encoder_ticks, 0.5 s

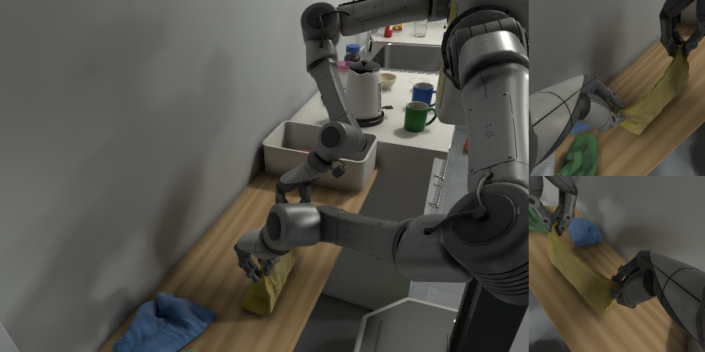R joints 89 -1 -118 103 30 -67 135, 422 231 159, -3 8 -100, 95 33 0, 0, tips 18 49 132, 27 60 135, 6 58 135, -11 54 131. L joints -16 79 -25 124 37 -29 36, 422 435 160, -3 -8 -100, -96 29 1, 0, tips 18 -48 133, 29 -57 135, 5 -57 136, -11 -51 131. Torso joints 926. Camera 139 1014 818, 35 -77 -54, -92 -38 -6
3060,2034,710,3225,2390,1285,3584,0,18,49,132,27,60,135,6,58,135,-11,54,131,1865,2942,1761,3459,2473,1713,2457,0,18,-48,133,29,-57,135,5,-57,136,-11,-51,131,926

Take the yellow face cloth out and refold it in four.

2943,2030,742,3215,2331,1206,3521,0,21,75,118,22,43,128,6,49,130,-11,54,131,1810,2909,1769,3451,2425,1733,2450,0,21,-75,118,21,-41,127,6,-46,130,-11,-52,131,926
